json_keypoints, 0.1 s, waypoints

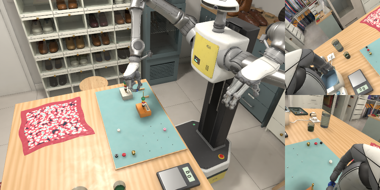R 581 54 159, -16 31 -94, 89 46 0, 3, tips 17 36 123, 19 64 124, 7 48 70, -11 46 62. L 398 546 416, 0 0 -100, -100 0 0, 104, tips 9 10 133, 25 -112 135, 6 -113 135, -11 -113 131. Base. Camera 933 949 888, -31 -72 -62, -92 40 -1
{"right": {"points": [600.2, 16.7, 271.5, 571.1, 48.8, 159.0, 591.7, 59.4, 159.0], "thumb": [17.3, 36.4, 122.8], "index": [18.9, 63.9, 124.1], "middle": [6.9, 47.5, 69.7], "ring": [-10.6, 45.7, 61.6]}, "left": {"points": [398.7, 546.1, 535.7, 336.5, 545.8, 415.9, 460.2, 545.8, 415.5], "thumb": [8.8, 9.9, 133.1], "index": [24.9, -112.5, 134.8], "middle": [6.5, -112.6, 135.3], "ring": [-11.4, -113.3, 131.3]}, "base": [0.0, 0.0, 0.000]}

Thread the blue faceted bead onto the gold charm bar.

{"right": {"points": [580.1, 21.4, 289.0, 554.0, 54.8, 176.3, 572.2, 63.2, 176.4], "thumb": [18.2, 42.7, 120.7], "index": [19.9, 57.4, 121.3], "middle": [6.9, 47.8, 69.6], "ring": [-10.5, 45.0, 62.0]}, "left": {"points": [398.6, 545.5, 535.8, 336.6, 545.4, 415.9, 460.3, 545.4, 415.8]}, "base": [0.1, 0.6, 0.000]}
